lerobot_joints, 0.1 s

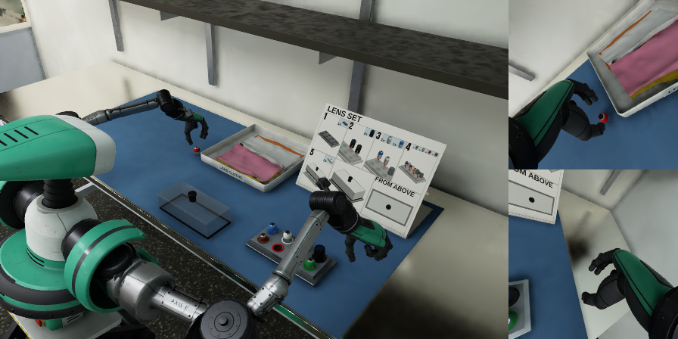R joints 112 87 -83 94 -116 81 -135, 509 -563 144, 5 -2 -100, 76 -64 5, 45, tips 15 17 125, 24 77 125, 6 77 125, -10 40 66, -21 39 60. L joints 106 44 -90 71 73 -61 32, 702 260 79, 4 0 -100, -100 1 -4, 45, tips 15 -17 124, 24 -77 125, 7 -77 125, -10 -40 66, -22 -39 60. Torso joints 208. Base. Camera -241 -873 906, 62 55 -55, 66 -75 0
{"right_j1.pos": 112.2, "right_j2.pos": 87.2, "right_j3.pos": -83.2, "right_j4.pos": 94.0, "right_j5.pos": -116.1, "right_j6.pos": 80.6, "right_j7.pos": -135.1, "right_grip.pos": 47, "right_thumb_x.pos": 14.9, "right_thumb_y.pos": 16.9, "right_thumb_z.pos": 124.7, "right_index_x.pos": 23.8, "right_index_y.pos": 76.8, "right_index_z.pos": 125.4, "right_middle_x.pos": 6.4, "right_middle_y.pos": 77.0, "right_middle_z.pos": 125.4, "right_ring_x.pos": -9.9, "right_ring_y.pos": 40.5, "right_ring_z.pos": 65.9, "right_little_x.pos": -21.1, "right_little_y.pos": 39.3, "right_little_z.pos": 59.7, "left_j1.pos": 105.7, "left_j2.pos": 43.8, "left_j3.pos": -89.7, "left_j4.pos": 71.5, "left_j5.pos": 73.2, "left_j6.pos": -61.4, "left_j7.pos": 31.6, "left_grip.pos": 47, "left_thumb_x.pos": 15.3, "left_thumb_y.pos": -16.5, "left_thumb_z.pos": 124.0, "left_index_x.pos": 23.9, "left_index_y.pos": -76.8, "left_index_z.pos": 125.3, "left_middle_x.pos": 6.6, "left_middle_y.pos": -77.1, "left_middle_z.pos": 125.2, "left_ring_x.pos": -9.8, "left_ring_y.pos": -39.8, "left_ring_z.pos": 66.2, "left_little_x.pos": -21.5, "left_little_y.pos": -38.7, "left_little_z.pos": 59.7, "t1.pos": 208.4, "forward.pos": 0.0, "left.pos": 0.0, "turn_left.pos": 0.0}

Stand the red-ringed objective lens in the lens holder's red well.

{"right_j1.pos": 112.2, "right_j2.pos": 87.2, "right_j3.pos": -83.2, "right_j4.pos": 94.0, "right_j5.pos": -116.1, "right_j6.pos": 80.6, "right_j7.pos": -135.1, "right_grip.pos": 47, "right_thumb_x.pos": 14.7, "right_thumb_y.pos": 16.7, "right_thumb_z.pos": 124.6, "right_index_x.pos": 23.8, "right_index_y.pos": 76.9, "right_index_z.pos": 125.4, "right_middle_x.pos": 6.3, "right_middle_y.pos": 77.1, "right_middle_z.pos": 125.4, "right_ring_x.pos": -10.0, "right_ring_y.pos": 40.7, "right_ring_z.pos": 66.0, "right_little_x.pos": -21.5, "right_little_y.pos": 39.2, "right_little_z.pos": 59.1, "left_j1.pos": 105.1, "left_j2.pos": 43.8, "left_j3.pos": -89.6, "left_j4.pos": 70.6, "left_j5.pos": 73.2, "left_j6.pos": -60.5, "left_j7.pos": 30.8, "left_grip.pos": 47, "left_thumb_x.pos": 15.0, "left_thumb_y.pos": -16.6, "left_thumb_z.pos": 124.0, "left_index_x.pos": 23.8, "left_index_y.pos": -76.9, "left_index_z.pos": 125.3, "left_middle_x.pos": 6.6, "left_middle_y.pos": -77.2, "left_middle_z.pos": 125.2, "left_ring_x.pos": -9.9, "left_ring_y.pos": -39.8, "left_ring_z.pos": 66.2, "left_little_x.pos": -21.3, "left_little_y.pos": -38.6, "left_little_z.pos": 59.7, "t1.pos": 208.5, "forward.pos": -0.1, "left.pos": -0.1, "turn_left.pos": 0.0}
